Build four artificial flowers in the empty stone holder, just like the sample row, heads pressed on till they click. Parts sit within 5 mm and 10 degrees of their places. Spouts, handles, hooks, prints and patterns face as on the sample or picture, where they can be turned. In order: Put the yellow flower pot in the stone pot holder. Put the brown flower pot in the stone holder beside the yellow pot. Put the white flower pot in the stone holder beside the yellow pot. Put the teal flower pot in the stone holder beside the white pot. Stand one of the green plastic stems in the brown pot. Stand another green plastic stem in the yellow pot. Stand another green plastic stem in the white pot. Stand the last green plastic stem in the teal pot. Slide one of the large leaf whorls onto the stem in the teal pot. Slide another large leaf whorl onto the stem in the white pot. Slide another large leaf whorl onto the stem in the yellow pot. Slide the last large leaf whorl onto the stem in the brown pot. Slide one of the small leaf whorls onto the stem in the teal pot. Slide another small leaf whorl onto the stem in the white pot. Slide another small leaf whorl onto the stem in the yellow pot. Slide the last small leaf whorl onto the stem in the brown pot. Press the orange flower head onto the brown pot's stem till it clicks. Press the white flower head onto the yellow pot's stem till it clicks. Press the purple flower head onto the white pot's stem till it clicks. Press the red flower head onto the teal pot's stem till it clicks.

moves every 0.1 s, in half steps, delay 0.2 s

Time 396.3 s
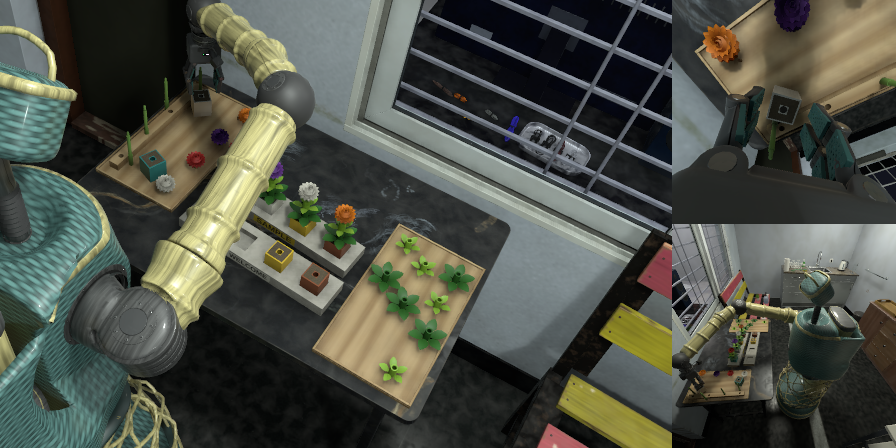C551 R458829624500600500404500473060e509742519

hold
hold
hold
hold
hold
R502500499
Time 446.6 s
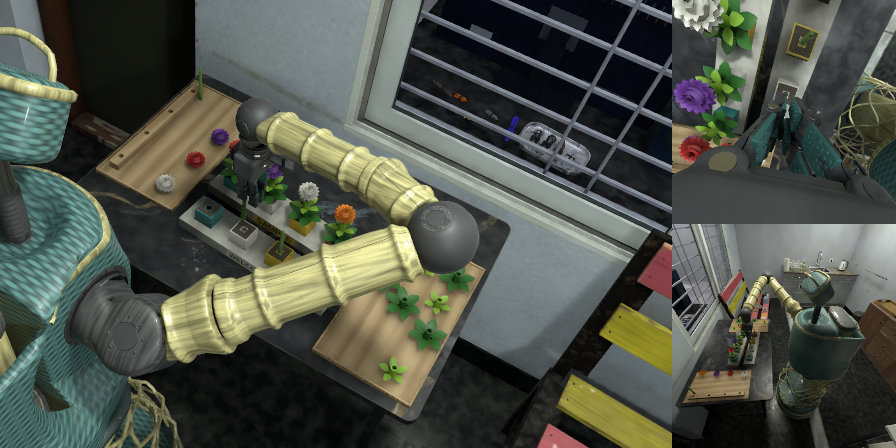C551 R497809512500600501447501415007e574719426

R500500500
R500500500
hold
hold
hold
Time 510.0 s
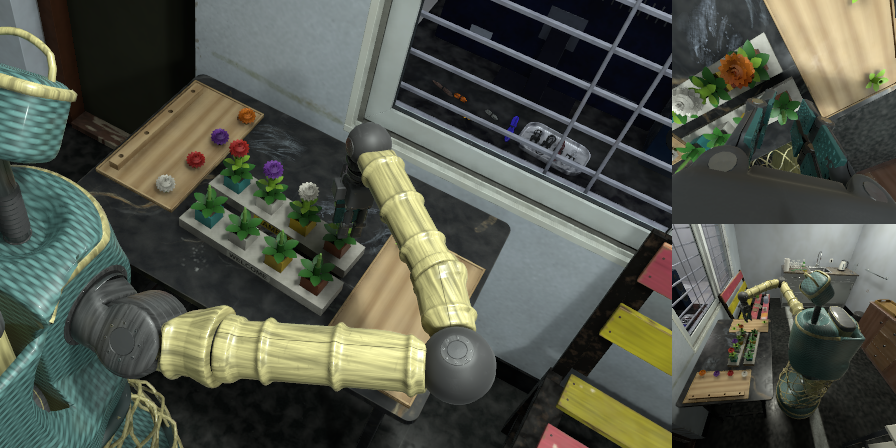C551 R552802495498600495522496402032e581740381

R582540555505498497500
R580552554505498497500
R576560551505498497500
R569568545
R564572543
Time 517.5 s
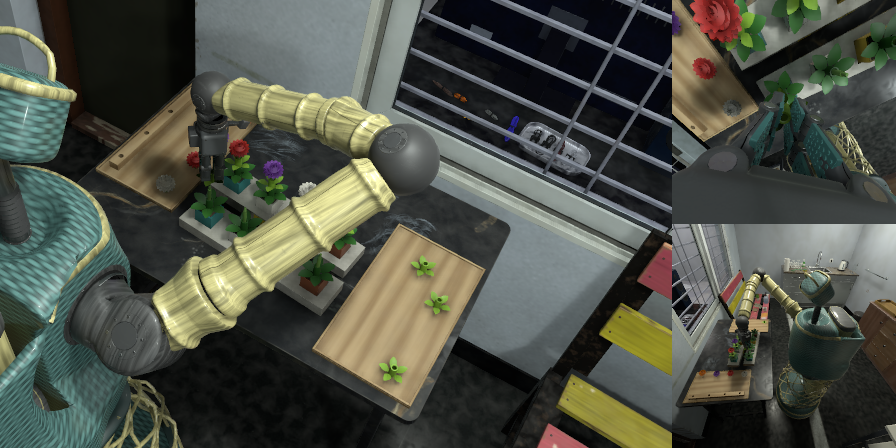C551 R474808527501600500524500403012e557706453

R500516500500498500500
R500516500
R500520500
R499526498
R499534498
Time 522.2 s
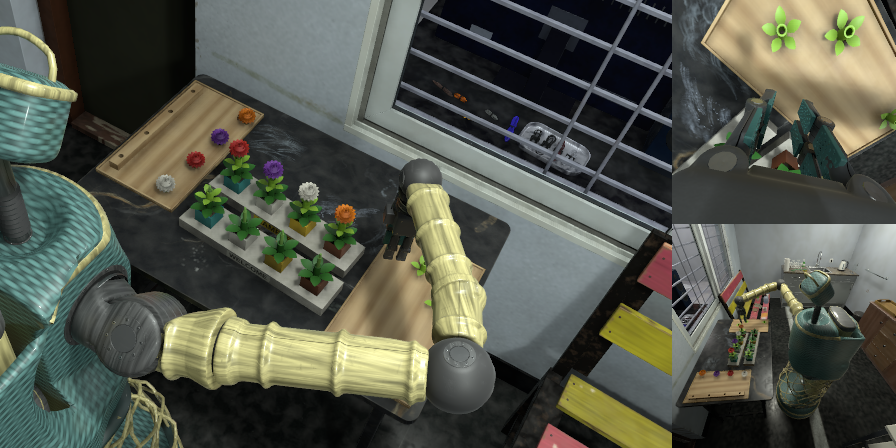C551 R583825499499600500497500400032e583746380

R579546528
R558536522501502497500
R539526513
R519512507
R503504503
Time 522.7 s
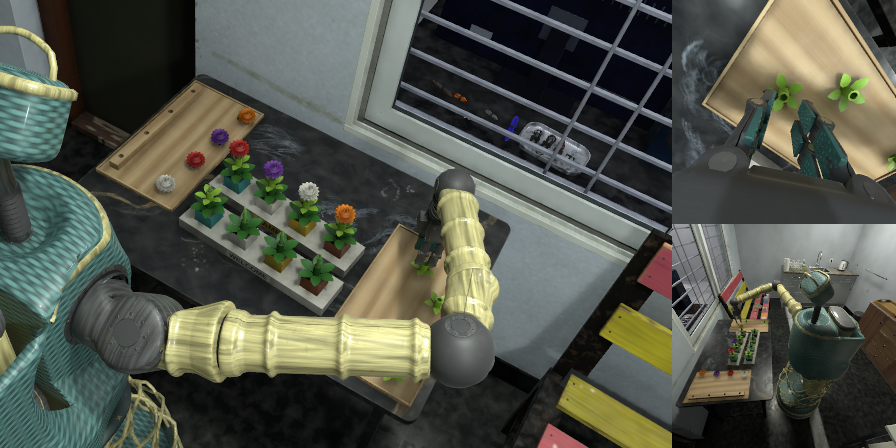C551 R604837505499600500493499400032e585747391

hold
hold
hold
R501510502
R499520503
R499526503
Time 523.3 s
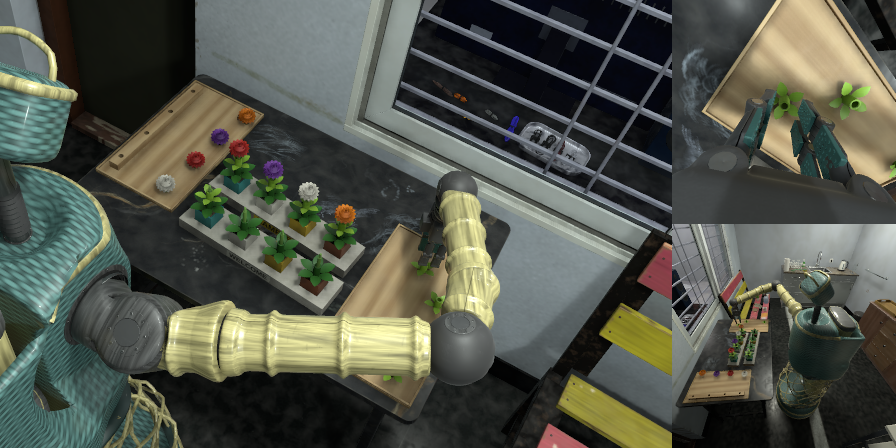C551 R605838506500600500493500400032e585747392

R500528500
R499528498
R498524501
R498512501
R498502501
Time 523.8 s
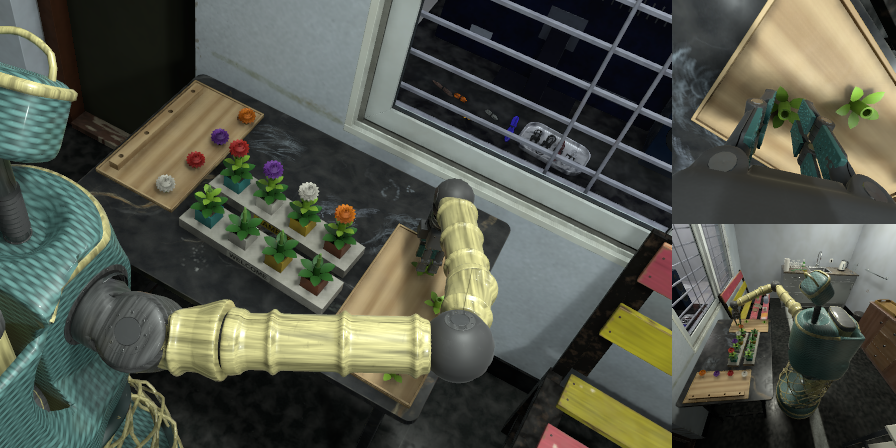C551 R606845506500600500493500400032e585749394

hold
R498498501500500500474
hold
hold
hold
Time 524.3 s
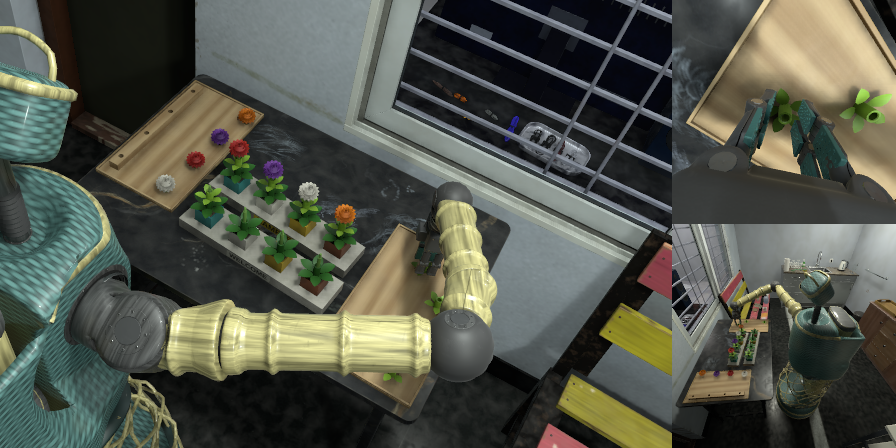C551 R605847506500600500493500400029e586749395

hold
hold
R500484500
R497464499
R491438500500496500500
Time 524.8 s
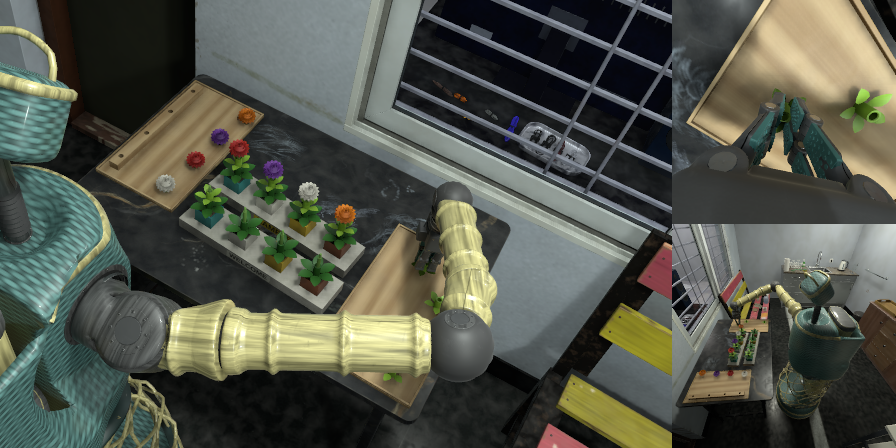C551 R606847506500600500493500400011e586749395

R483420501500494500500
R468412502500494500500
R451414503499492498500
R437420502497492499500
R427428503498492501500
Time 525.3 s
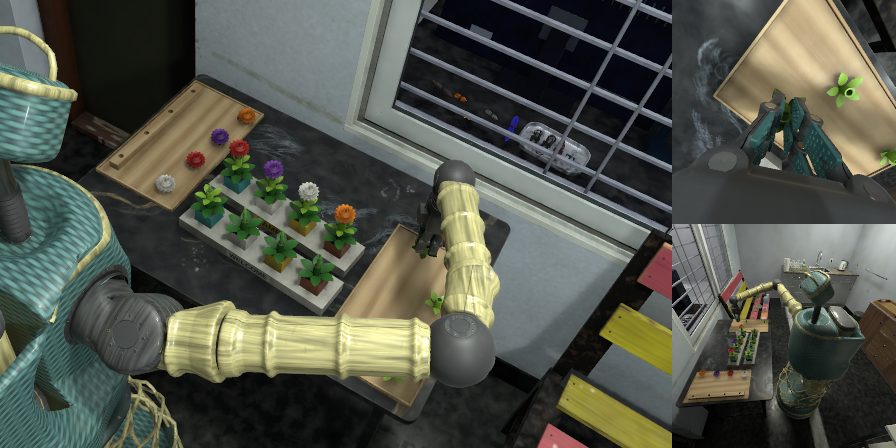C551 R600828506500600501497501400011e584745390

R418438505499492503500
R412446505499494503500
R409454507498494501500
R406458506500492500500e495482509
R406458506501492502500
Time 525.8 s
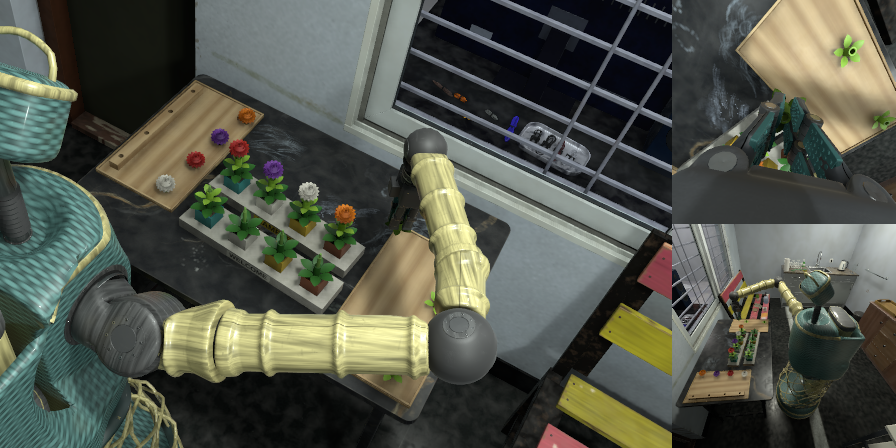C551 R579810507500600500504500400011e582738388

R405460504499492503500
R404460507498492501500
R404462507500492500500
R401470506501492502500
R399478505499494503500
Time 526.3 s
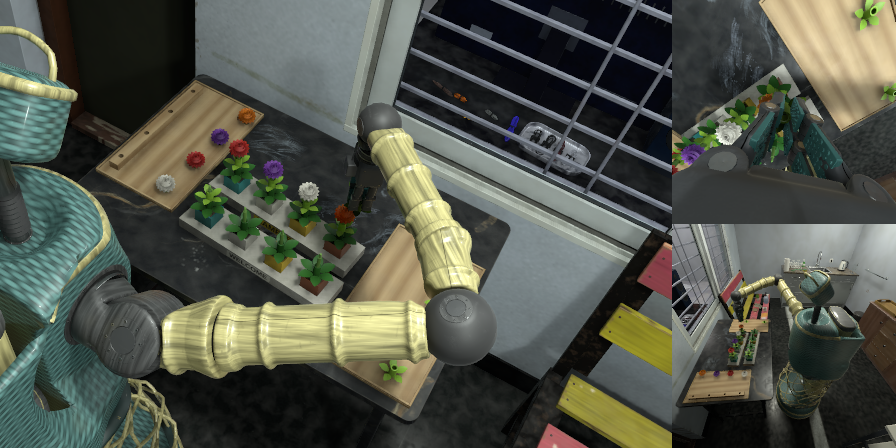C551 R554798509501600500512500401011e580731392

R397490506499494503500
R398500507
R400514507
R401526506
R409538507
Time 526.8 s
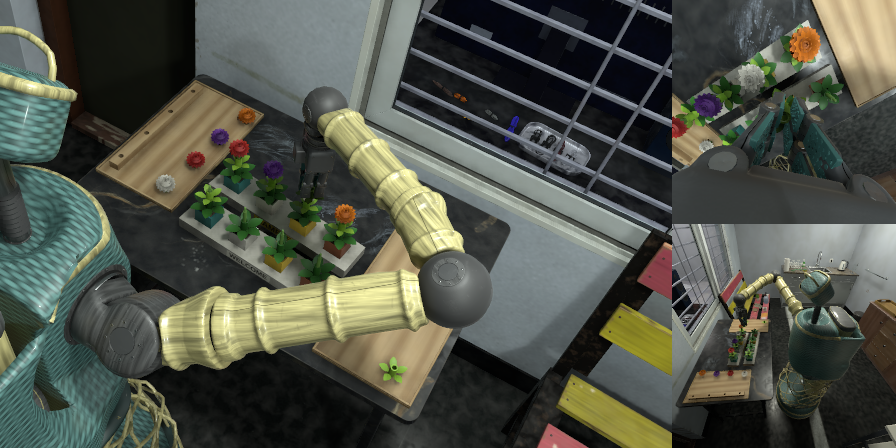C551 R526795511501600500517500401011e577720402

R421544506
R442538503
R464524503e496502530
R483512501
R494506501
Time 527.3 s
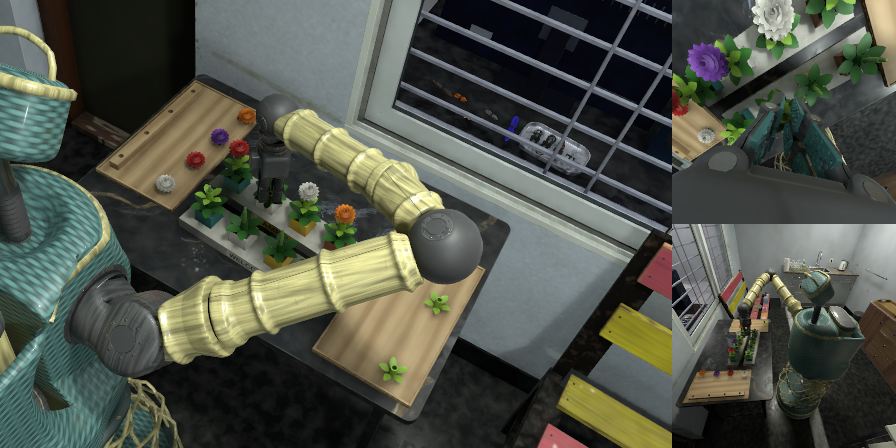C551 R506804512501600500517500401011e573714417

hold
hold
hold
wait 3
R485500500500504500500
R469502503500508500500
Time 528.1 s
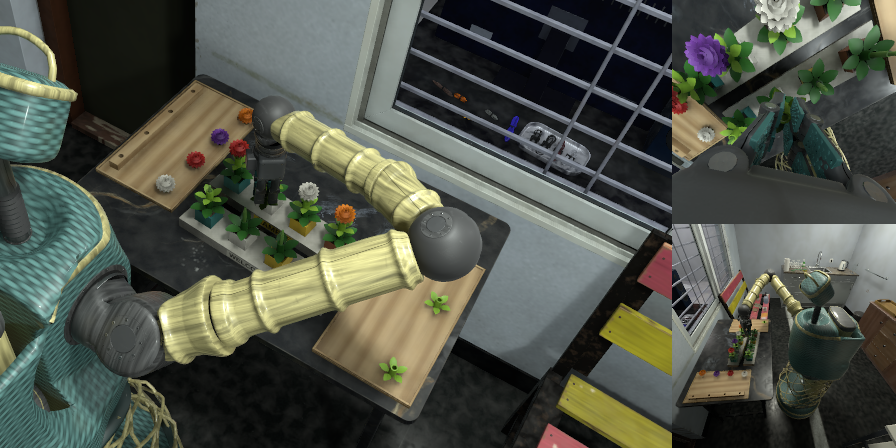C551 R505805512500600500517500401011e573715419

R458504504500510500500
R458506504500512500500
R468512502
R483518501
R494518501
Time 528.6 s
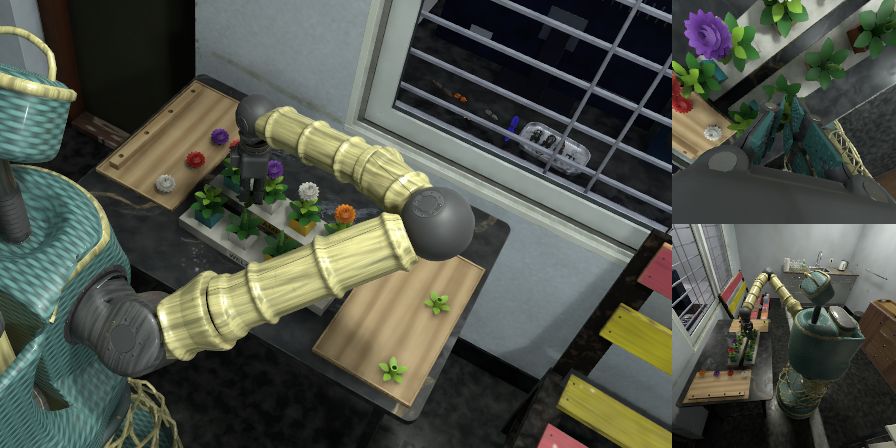C551 R496807513500600500508500400011e570711425

R498516501
R500516500
R500516500
R500520500
R500526500
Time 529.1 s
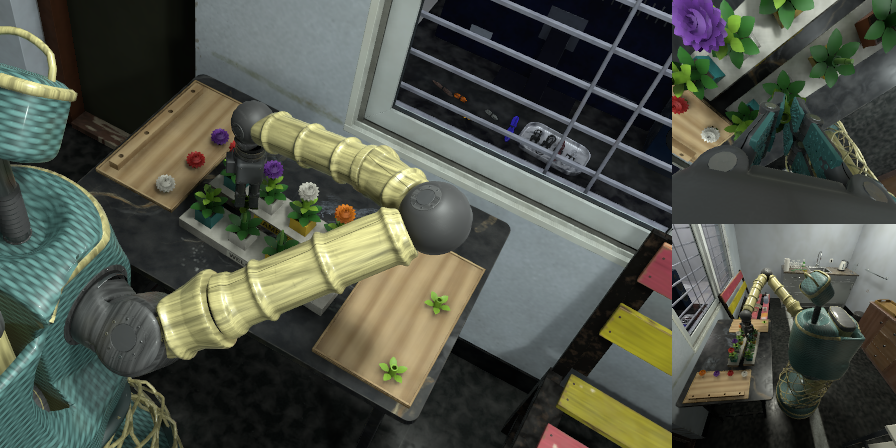C551 R495812513500600500508500400011e569712429

R499534498
R499540498
R500536500
R500528500
R499524498
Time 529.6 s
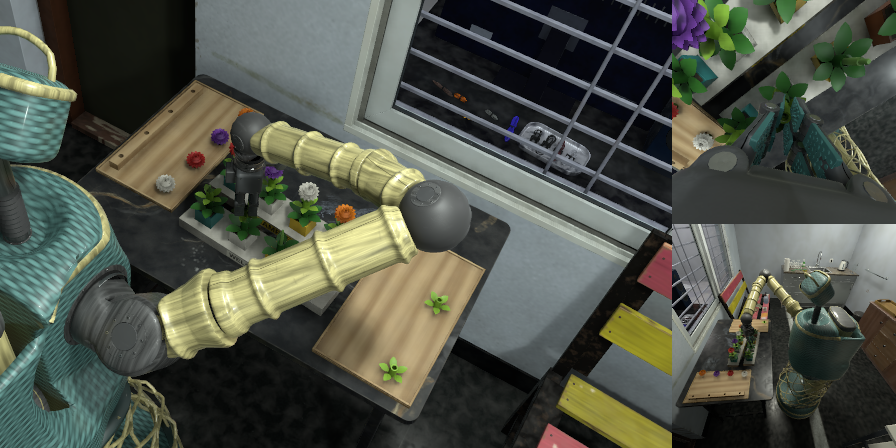C551 R495820513500600500508500400011e570714432

R499520498
R500512500
hold
hold
R500504500
R500502500499500498521
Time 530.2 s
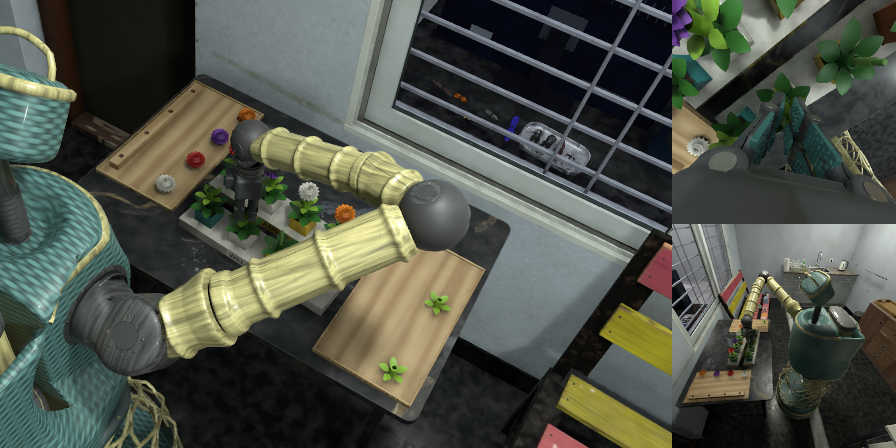C551 R495823513499600500508500400011e570716434

hold
hold
hold
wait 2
R500484500
R501464497
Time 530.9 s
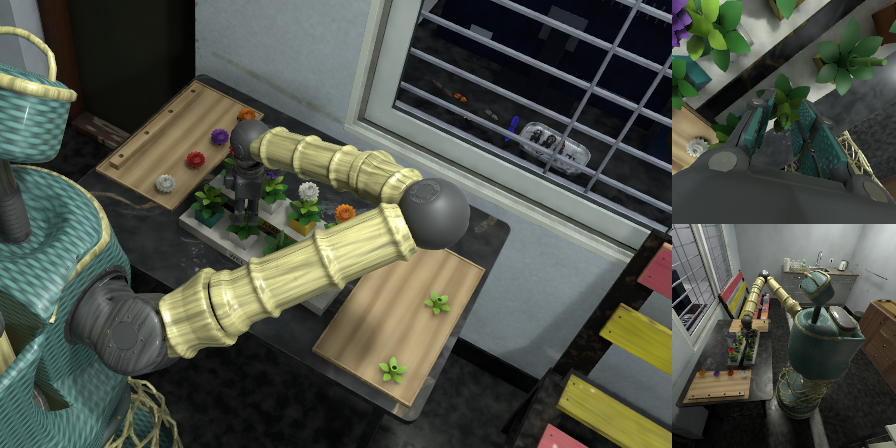C551 R495824513500600500508500400032e570716434

R510442489500504500500
R525430478500508500500
R549440458500510500500
R567460440500512500500e531530385
R577480434500512500500
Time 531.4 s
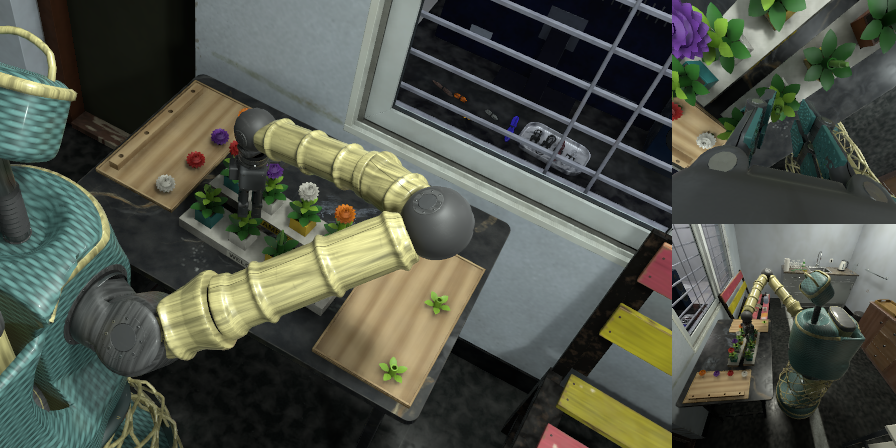C551 R498812510500600500505500400032e571713425

R581496432498510501500
R580506430497510499500
R580510430499512498500
R580510430499512498500
R580512430497512499500
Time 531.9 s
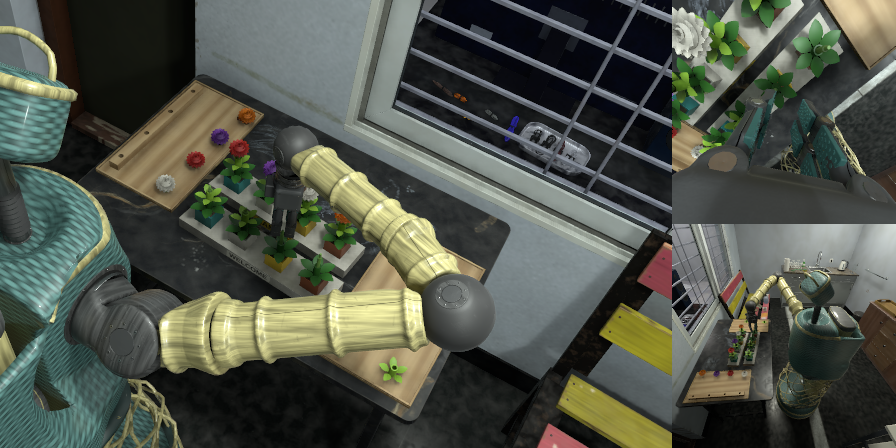C551 R518807492499600501495501400032e578726391

R580514430497512497500
R580516430498512496500
R579520428499512498500
R580524430497510499500
R579530433497508499500
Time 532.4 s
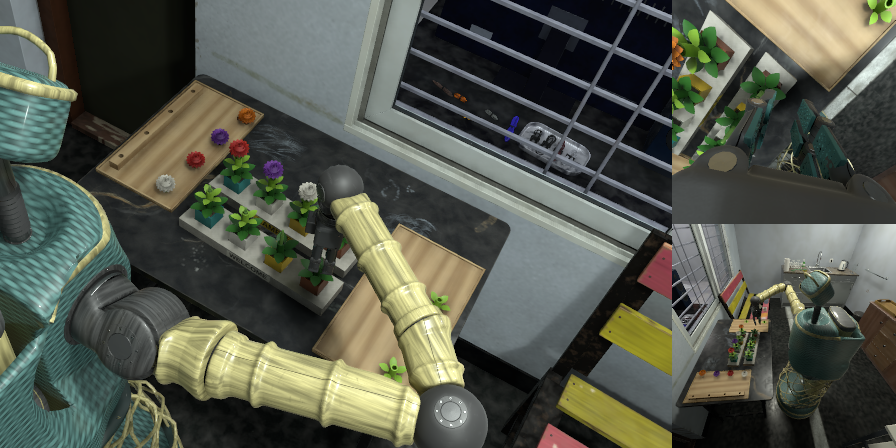C551 R540810473499600501484501401032e579755359

R575534434497506497500
R573540433497504497500
R574548435e453604445
R571554439
R567558440
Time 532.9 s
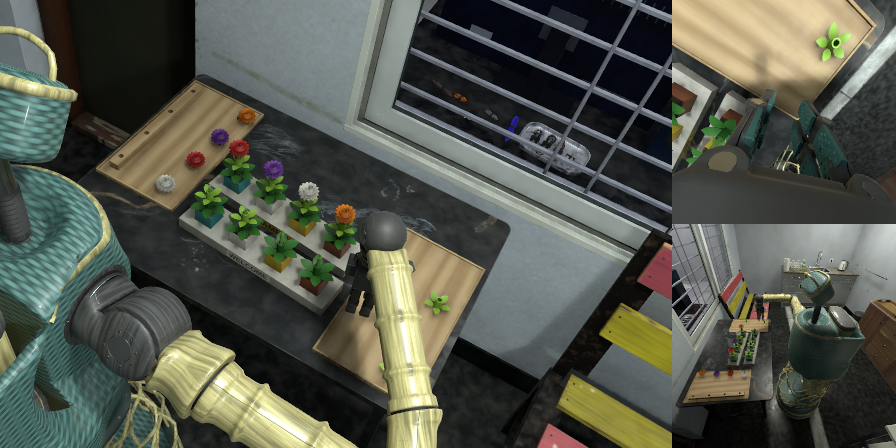C551 R561819454499600501477500403032e569793339

R563558445
R558554449
R543542460499500498500e468520469
R529528473e481492473
R514512487e492486484
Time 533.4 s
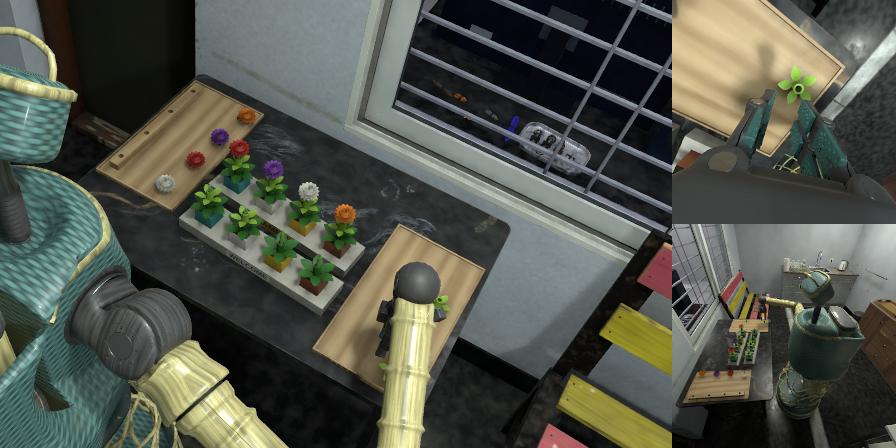C551 R578834439499600500477500403032e556813327

R504502498
hold
hold
hold
R498510501e498496496
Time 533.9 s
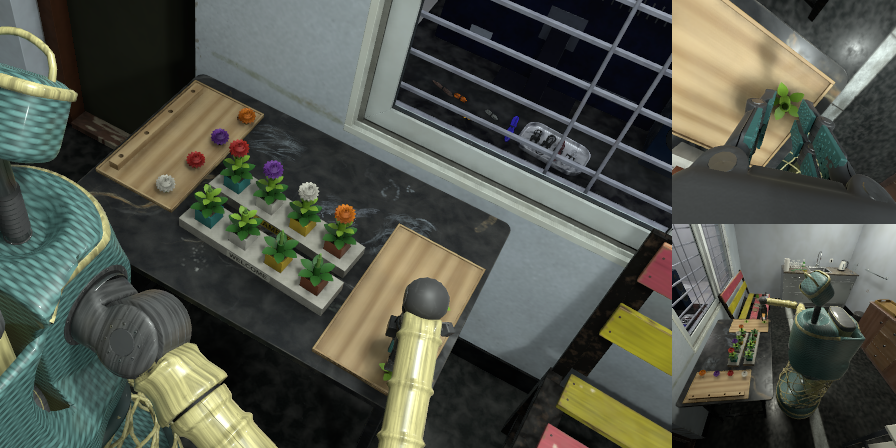C551 R582838435500600500477500403032e553812323

R498520501e498486490
R500526500e499478487
R500530500e497484488
R498528501e496498495
R498524501e495502494
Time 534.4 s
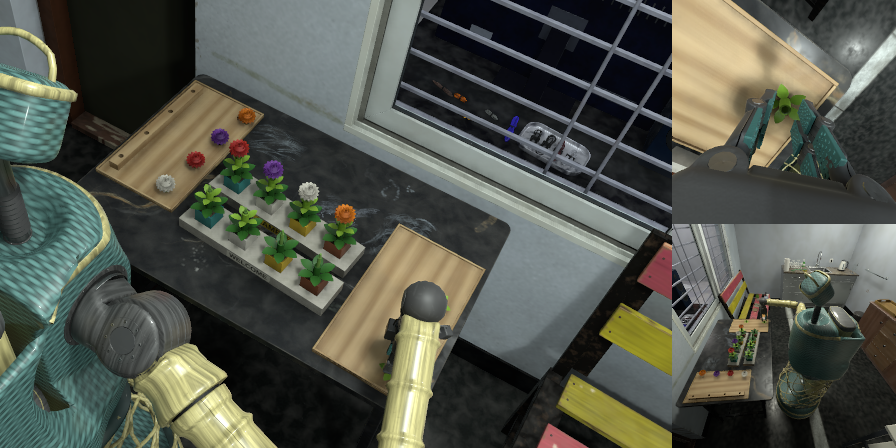C551 R582842435500600500477500403032e553809321

R498512501e497502497
hold
hold
R500500500500500500475
hold
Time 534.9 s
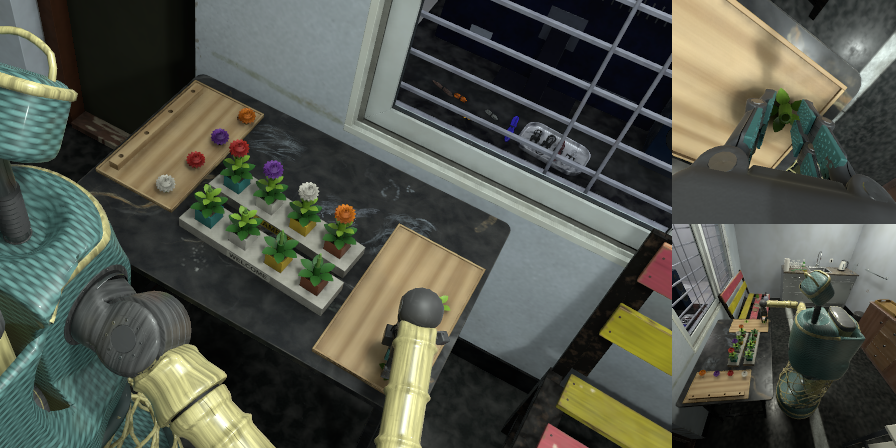C551 R582847435500600500477500403032e552809320

hold
hold
hold
hold
R498482501
R496462502500498500500
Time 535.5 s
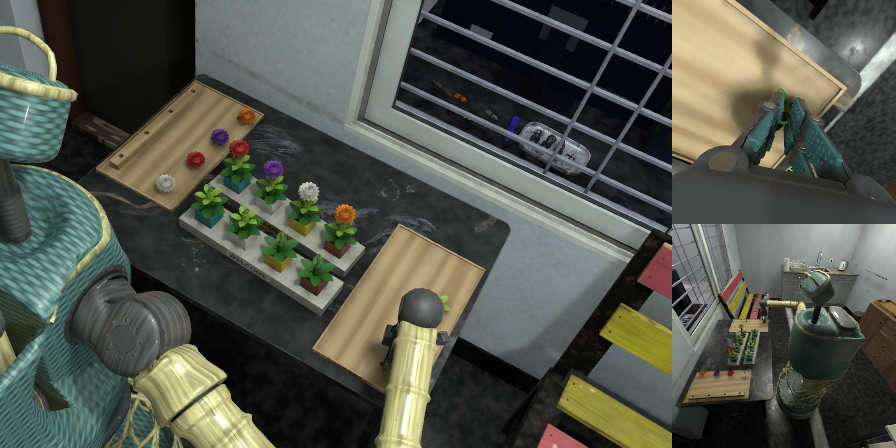C551 R582847435500600500477500403012e552809320

R486442513500492500500
R473428528500488500500
R458428543500486500500
R446436556500486500500
R439446563498486501500
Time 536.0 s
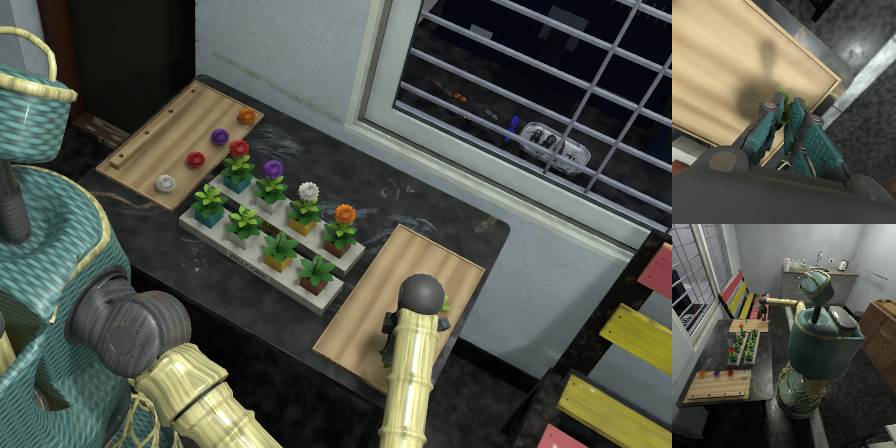C551 R580835438500600500482500402012e556805323

R434454568498486501500
R433458570501486502500
R432462571503484501500
R432466571501484502500
R431466574501486502500
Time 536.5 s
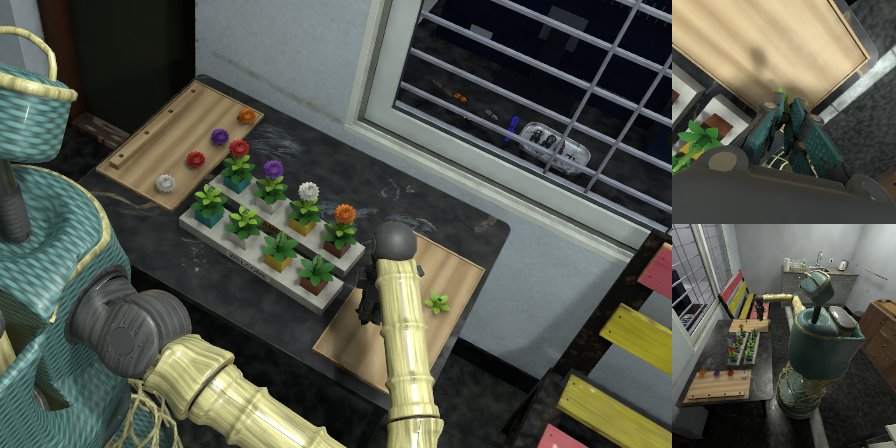C551 R563821455501600499496499400012e570786338

R431464574501486502500
R430464572501484502500
R430468572503484501500
R430470572503486501500
R433474570501490502500
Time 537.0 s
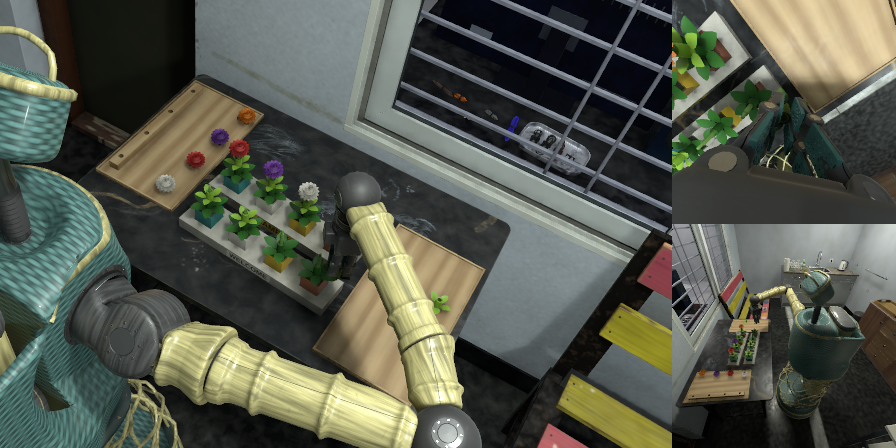C551 R545811475501600499510499401012e580758361

R438480566501494502500
R451490551
R469498532
R485502516
hold
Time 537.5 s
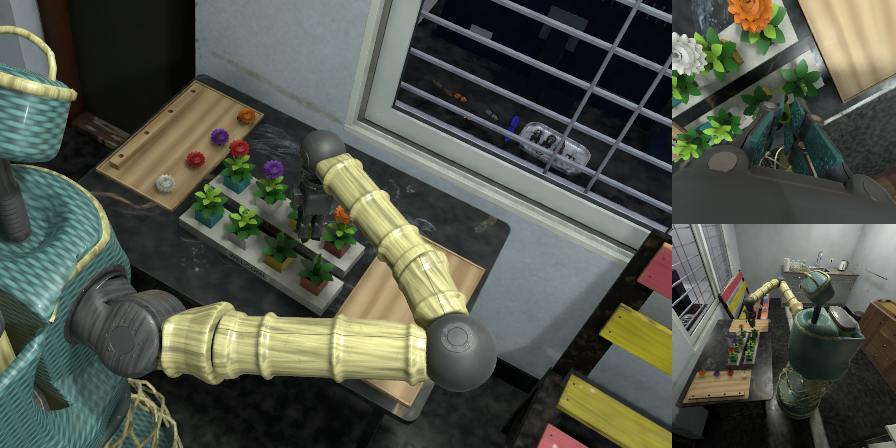C551 R528805492501600499519499402012e581736386

hold
hold
hold
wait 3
R489500505500496500500
R477500513500492500500
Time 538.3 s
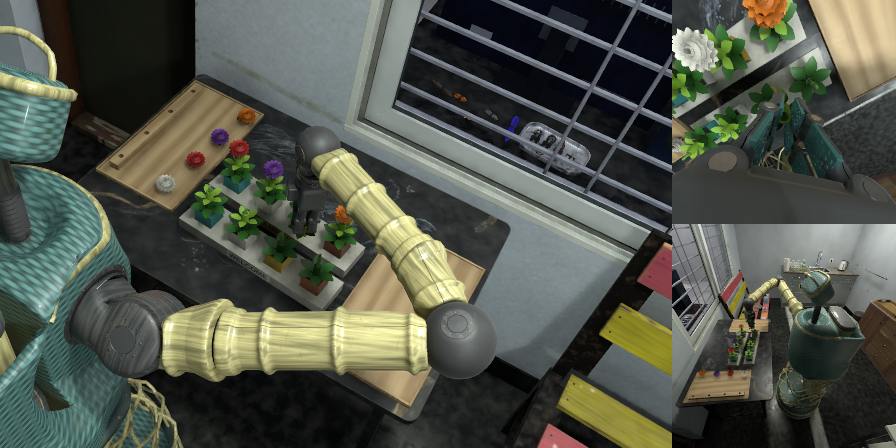C551 R527805494500600500518500402012e581734388

R468502517500492500500
R466504518500492500500
R469504514500492500500
R475504512
R482508508501498502500
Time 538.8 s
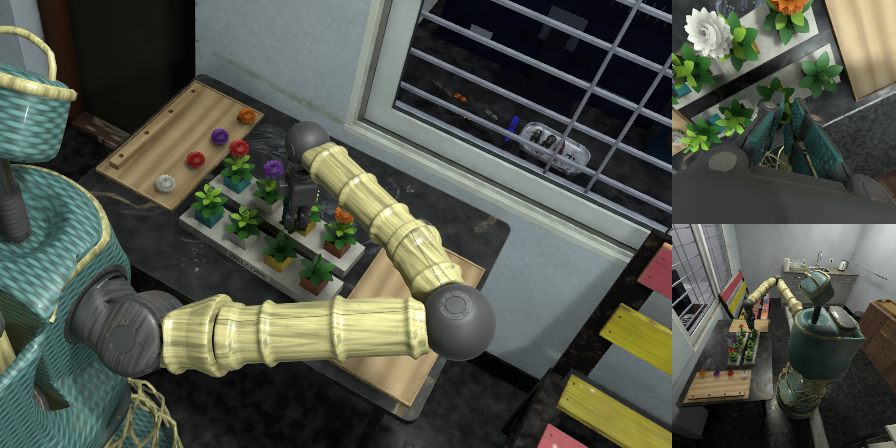C551 R521806497500600500524500403012e580730395

R487512506
R495516503
R498516501
R498516501e504512505
R498516501
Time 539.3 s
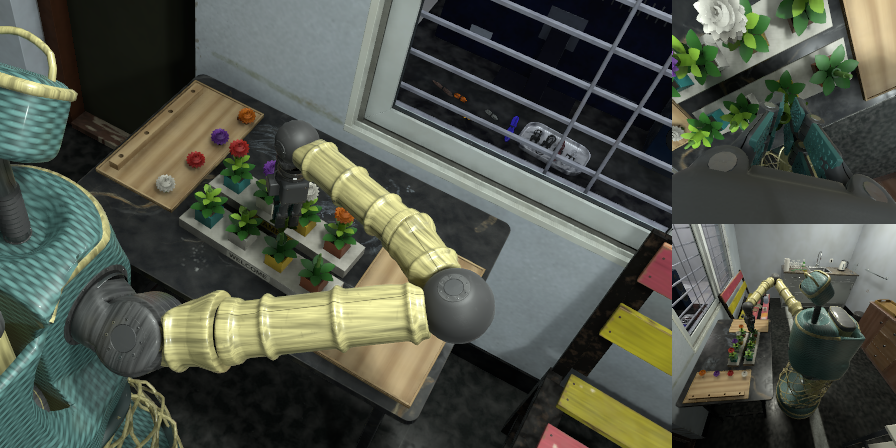C551 R517809500500600500527500404012e580729400

R500516500
R500514500
R500508500
hold
hold
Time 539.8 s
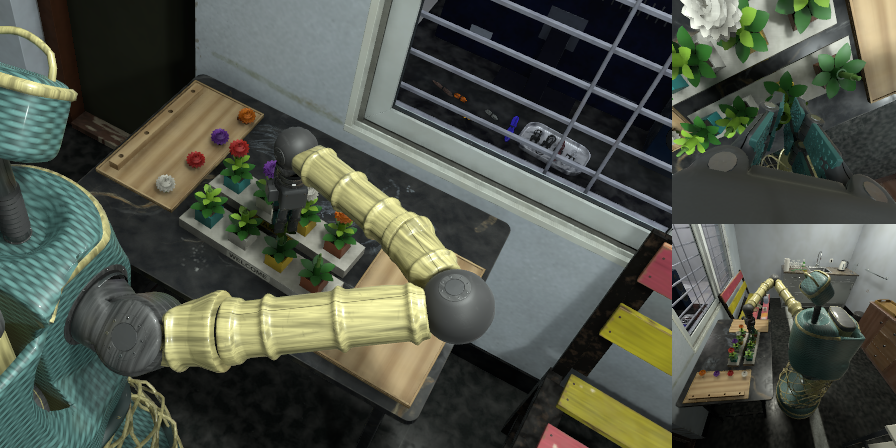C551 R517813500500600500526500404012e581731401

hold
hold
R500502500
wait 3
R498510501
R498522501
R499532498
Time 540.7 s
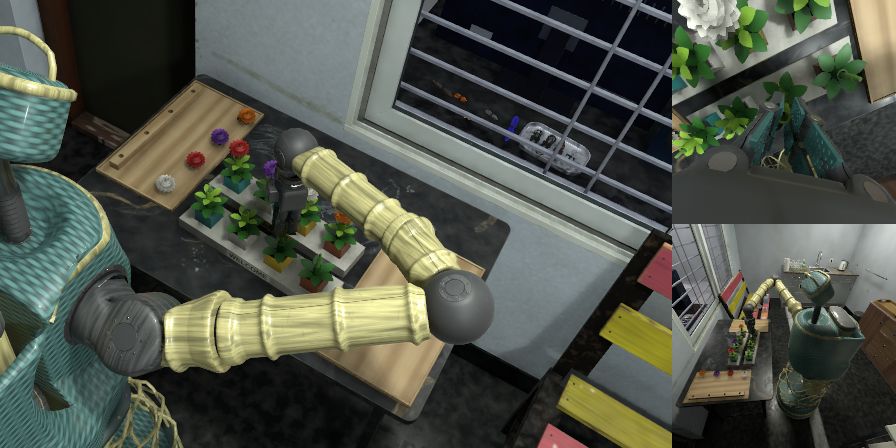C551 R517814500500600500526500404012e581731401

R500536496
R500532496
R499524498
R498520501
R498516501
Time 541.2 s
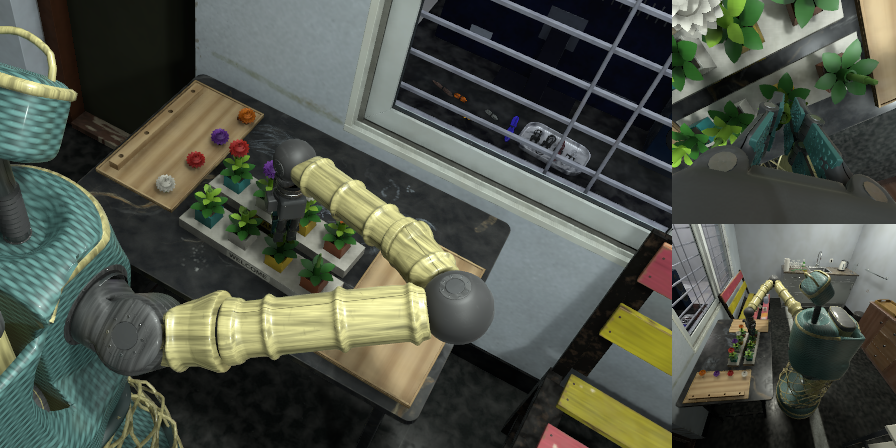C551 R517821499500600500526500404012e582733402

R500510500
hold
hold
R500506500
R500504500500500500520
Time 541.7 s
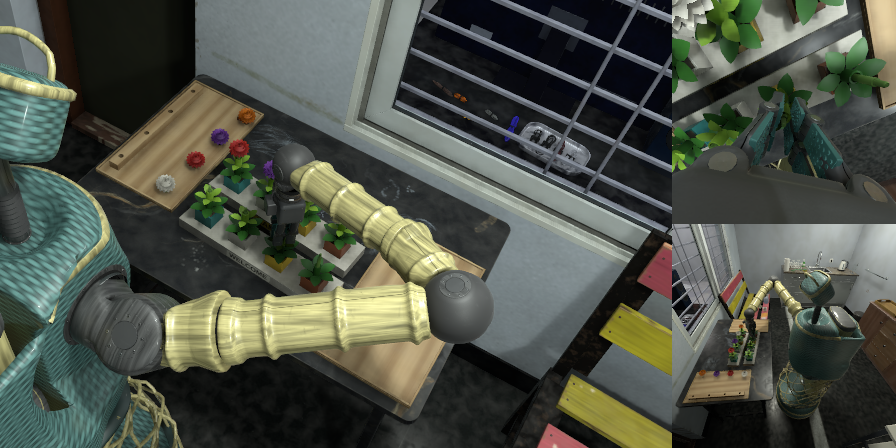C551 R517824499500600500527500404012e582734403

hold
hold
hold
hold
hold
